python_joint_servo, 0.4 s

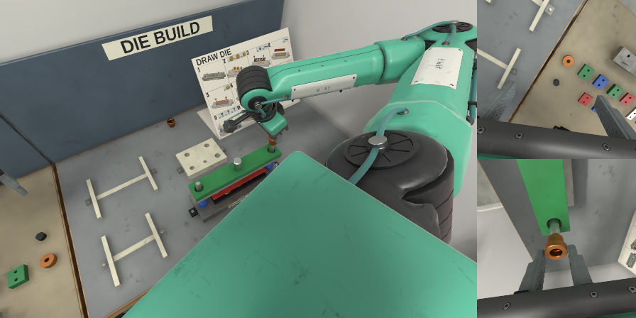R joints 58 86 -73 135 -112 102 -27, 347 -463 189, -10 -38 -92, 97 -24 -1, 31. L joints 79 34 -75 98 -98 100 -109, 600 140 254, 0 0 -100, -15 99 0, 110. Torso joints 754. Base. Head -47 53. Camera 106 -56 687, 41 -44 -80, -73 -69 0
right.servo_j([1.017, 1.501, -1.280, 2.357, -1.963, 1.780, -0.465])
right.gripper.move(0.031)
left.servo_j([1.380, 0.587, -1.314, 1.707, -1.712, 1.741, -1.901])
left.gripper.move(0.110)
torso.move(0.754)
base.move(0.000, 0.000, 0.000)
head.move(-0.816, 0.921)

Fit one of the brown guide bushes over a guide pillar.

right.servo_j([1.010, 1.490, -1.283, 2.340, -1.964, 1.780, -0.473])
right.gripper.move(0.000)
head.move(-0.813, 0.920)
